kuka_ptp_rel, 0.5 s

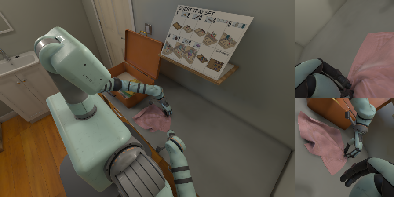R joints 6 40 -40 133 44 -73 34, 304 -100 86, 8 7 -99, 70 71 11, 40, tips 13 13 104, 18 66 105, 4 66 105. L joints 45 33 -58 74 100 -56 -36, 468 78 12, 0 -2 -100, -17 99 -2, 0, tips 15 -35 102, 18 -46 105, 1 -43 103. Torso joints 328. Base. Camera 3 -339 836, 41 56 -72, 76 -64 -7

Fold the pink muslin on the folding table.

R: PTP_REL {A1 -0.26, A2 0.05, A3 -0.02, A4 0.30, A5 -0.25, A6 -0.02, A7 0.05}
R: GRIP(40.5)
L: PTP_REL {A1 2.62, A2 6.57, A3 -0.22, A4 10.14, A5 -0.46, A6 -3.34, A7 9.75}
L: SET_thumb({thumb_x 0.9, thumb_y -1.4, thumb_z -0.6})
L: SET_index({index_x -0.3, index_y 1.4, index_z -0.9})
L: SET_middle({middle_x 0.7, middle_y 0.9, middle_z -0.2})
